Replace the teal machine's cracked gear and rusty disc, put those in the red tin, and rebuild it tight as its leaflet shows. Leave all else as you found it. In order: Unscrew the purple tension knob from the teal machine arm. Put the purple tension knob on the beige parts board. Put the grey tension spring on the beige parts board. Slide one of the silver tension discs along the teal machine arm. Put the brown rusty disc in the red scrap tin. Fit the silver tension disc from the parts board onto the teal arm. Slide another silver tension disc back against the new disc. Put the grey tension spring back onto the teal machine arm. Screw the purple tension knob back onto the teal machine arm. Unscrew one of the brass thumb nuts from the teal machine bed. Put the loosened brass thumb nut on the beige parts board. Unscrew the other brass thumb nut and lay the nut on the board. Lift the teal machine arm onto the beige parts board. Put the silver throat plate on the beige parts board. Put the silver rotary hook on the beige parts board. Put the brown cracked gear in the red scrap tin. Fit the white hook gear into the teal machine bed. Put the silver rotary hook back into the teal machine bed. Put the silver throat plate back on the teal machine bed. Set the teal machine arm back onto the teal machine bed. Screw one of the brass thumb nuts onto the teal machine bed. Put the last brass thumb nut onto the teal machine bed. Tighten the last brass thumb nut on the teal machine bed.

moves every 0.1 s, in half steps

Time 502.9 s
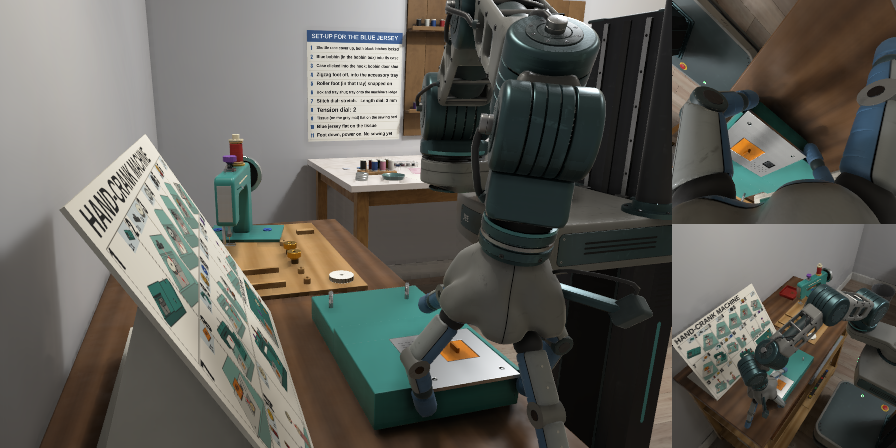C515 R535572362494598520404500473091t500445657i624500638m500554657r375500638e546477414

R498492501
R498486501497500500500
R498482504496500498500
R498480504496500498500t500501501
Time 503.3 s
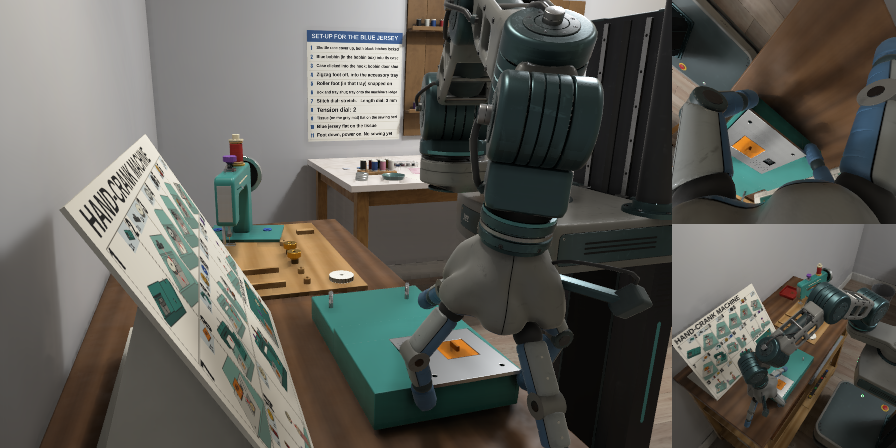C515 R535569362495598518404500473092t500444657i624500638m500555658r376500638e546476415

R497482505493500498500e491494523
R498482507492500496500e489488530
R496484511492500496500t500503500i499500501m500495500r501500501
R496490514493500498500t500507499i495500505m500490499r505500505
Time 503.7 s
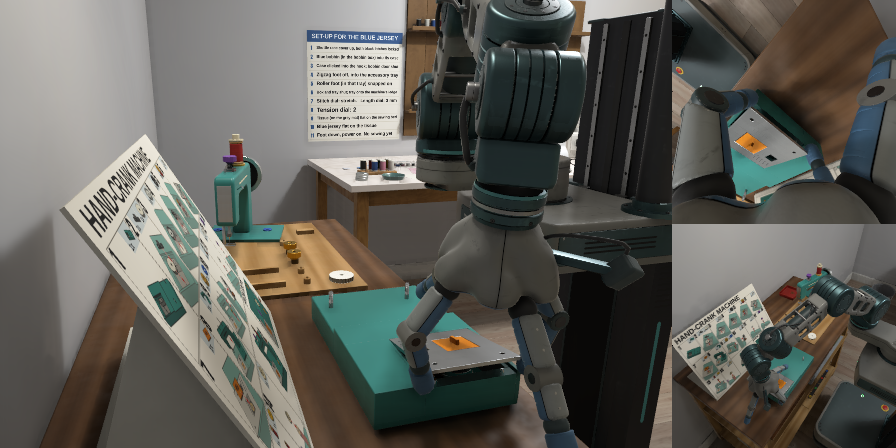C515 R534566363496599513404500472093t500444658i624500638m500556658r376500638e544473420

R494494518493500498500i493500506m500488499r507500506
R494494524492500496500t500507499i493500506r507500506
R492498525492500496500t500505499i493500505m500492499r507500505
R492500525493500498500t500502499i493500505m500496499r507500505
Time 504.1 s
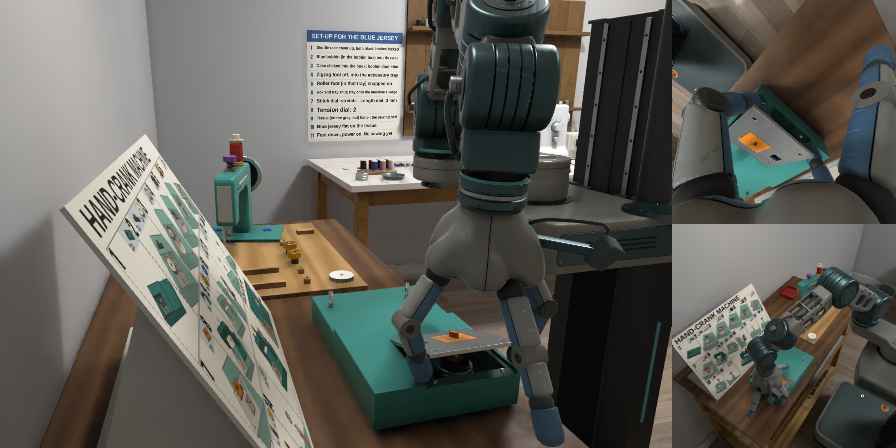C515 R533565367498600507404500472085t500447657i617500645m500551657r383500644e542470427

R492500522493500498500m500499500r506500504
R494498521493500498500t500499500i496500503m500501500r504500503
R496498519495500497500i501500500r500500501
R494498518495500497500t500499501i503500498m500501500r497500498
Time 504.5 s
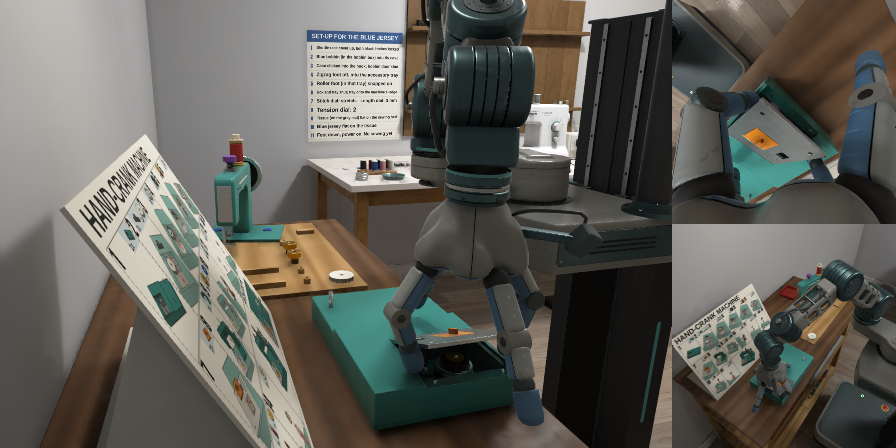C515 R532565371499600502404500472087t500446657i612500648m500553657r388500648e541467433

R494500518496500498500i505500496r495500496
R494500518494500500500i506500495r494500495
R494498518493500498500t500501500i507500494m500499500r493500494
R494498521495500497500t500503499i505500496m500496499r495500496
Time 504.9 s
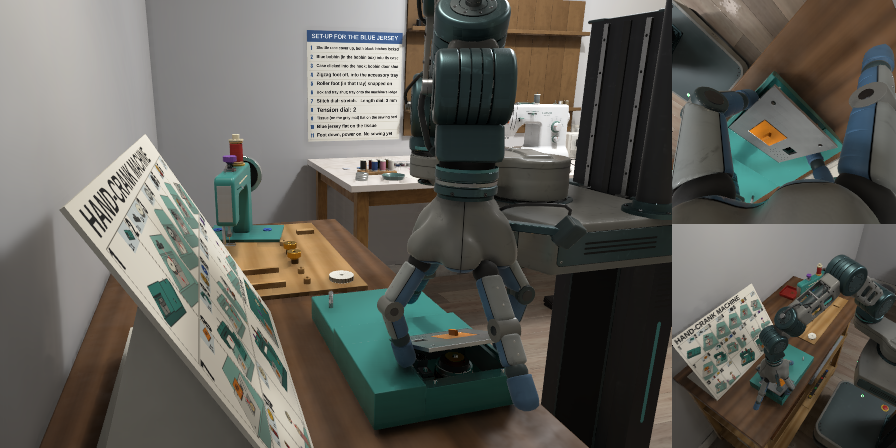C515 R531565374500600498404500472093t500444658i618500643m500555658r382500643e540465438

R494498521496500498500t500506499i498500501m500491499r502500501
R494498518496500498500t500508499i493500505m500488499r507500505
hold
R496500508i493500505r507500505
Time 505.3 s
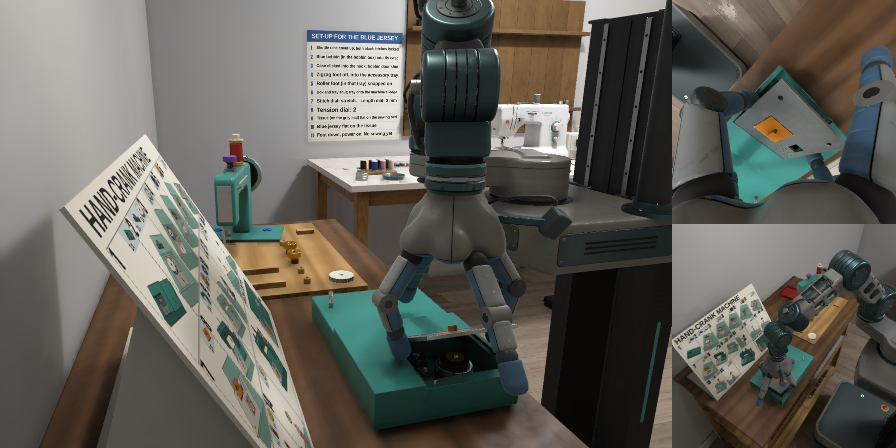C515 R530565377501600495404500472091t500445657i615500646m500555658r385500646e539463442

Rt500506500i493500505m500490499r507500505
Ri493500505r507500505
Rt500507499i493500504m500489498r507500504
Ri493500504r507500504
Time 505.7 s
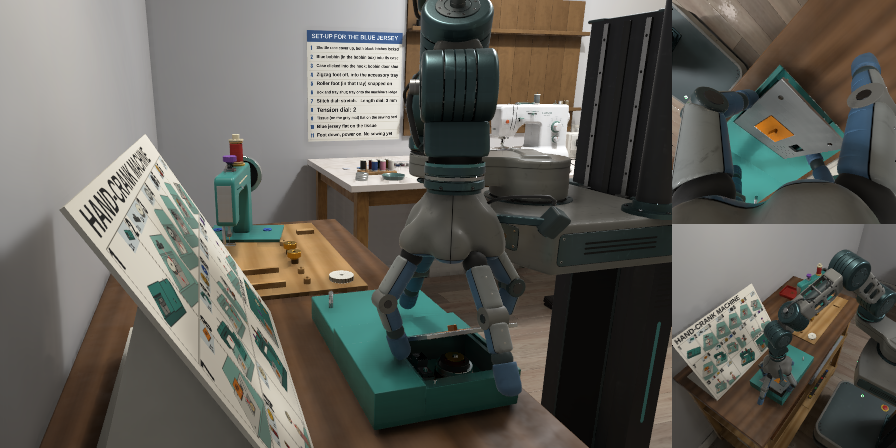C515 R530565377502600495404500472091t500445657i607500651m500554658r393500651e539463442

Ri493500504r507500504
Ri493500504r507500503
hold
hold
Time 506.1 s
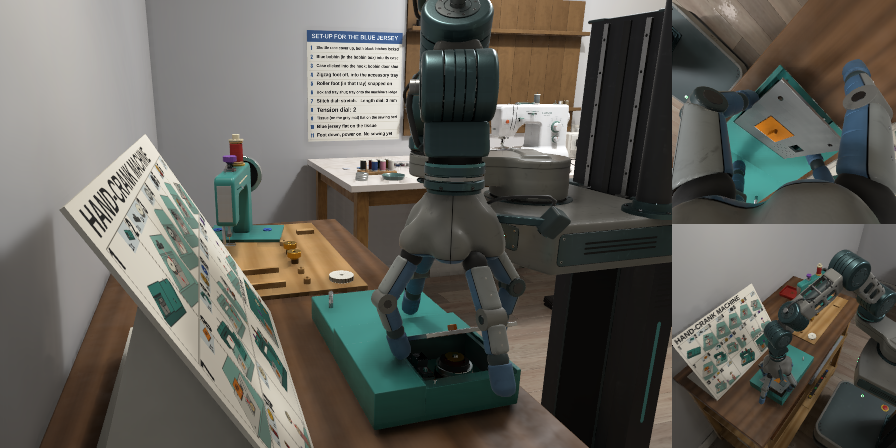C515 R530565377502600495404500472090t500445657i599500655m500554657r401500655e539463442

R498492501503502500500
R500482500507502502500
R500474500511500504500
R500468500512500505500
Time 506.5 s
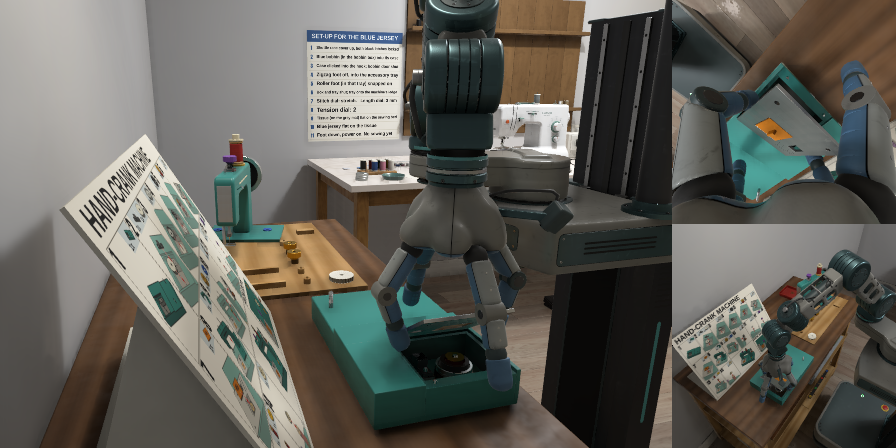C515 R530562378500600500404500473090t500445657i598500656m500554657r402500655e540463441

R500464500515500506500
R498458504518498506500
R496464514517488504500
R494472526511476504500
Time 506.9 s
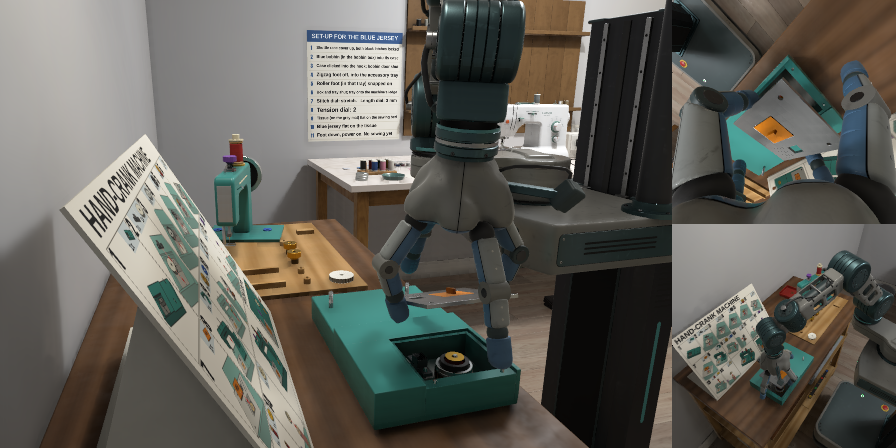C515 R529554379497599511405500469090t500445657i598500656m500554657r402500655e542461438

R485484547505458503500
R480492564501442502500
R478496571500434500500
R477496572500434500500
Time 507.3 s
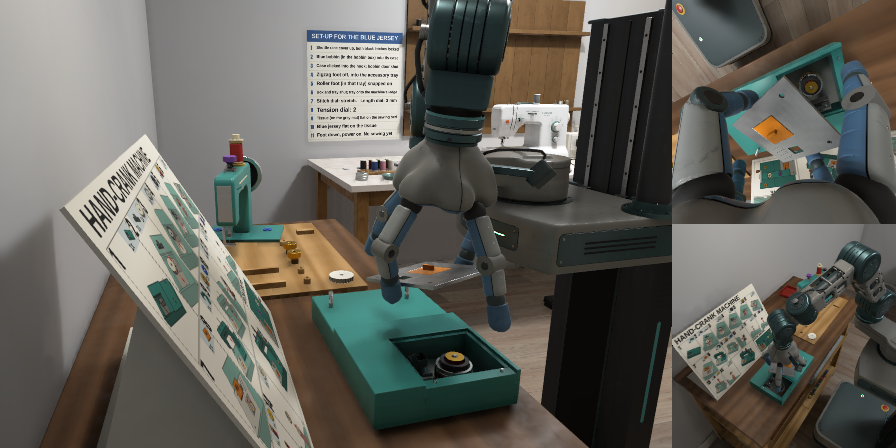C515 R526553389492599511420500440090t500445657i598500656m500554657r402500655e543456448

R477496572501434502500
R477494572501434502500
R477494572500434500500
R477496572502434499500
